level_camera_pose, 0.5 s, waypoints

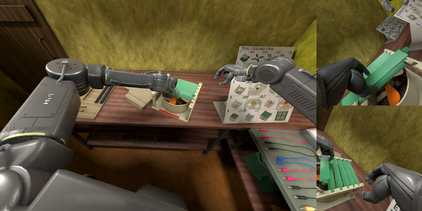R 295 324 444, -19 94 27, -19 -31 93, 25, tips 13 20 104, 20 58 105, 6 58 105, -9 34 55, -18 33 50. L 86 415 485, 16 95 26, -46 31 -84, 12, tips 13 -22 104, 13 -58 105, 6 -37 58, -9 -35 51, -18 -34 46. Base. Head 14 49. Camera 1413, 0 75 66, 100 0 0
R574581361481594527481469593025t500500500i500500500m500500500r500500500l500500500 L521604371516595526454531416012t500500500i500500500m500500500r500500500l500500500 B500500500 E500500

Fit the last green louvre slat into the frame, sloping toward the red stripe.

R574581361481594527481469593026l499500499 L522614372513597521454525414000t500496499i500503500l501500499 E499500
